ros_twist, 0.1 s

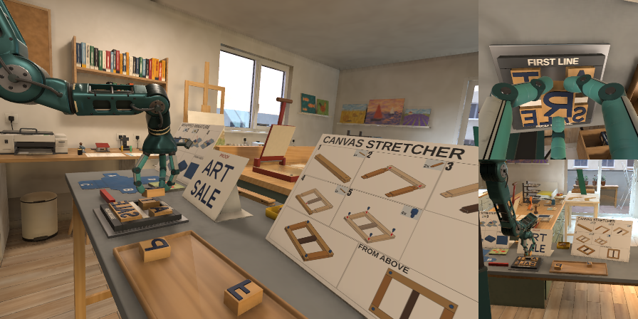R 443 209 83, 7 -8 -99, 13 -99 9, 42, tips 0 -17 153, 15 8 152, -47 27 153. Base. Camera 635 -498 271, 4 99 -14, 100 -3 7

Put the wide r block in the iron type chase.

twist: {linear: {x: 0.000, y: 0.000, z: 0.000}, angular: {x: 0.00, y: 0.00, z: 0.00}}
gripper: {position: 0.027}
thumb: {thumb_x: 0.000, thumb_y: 0.000, thumb_z: 0.000}
index: {index_x: 0.000, index_y: 0.000, index_z: 0.000}
middle: {middle_x: 0.000, middle_y: 0.000, middle_z: 0.000}
cmd_vel: {linear: {x: 0.000, y: 0.000}, angular: {z: 0.00}}
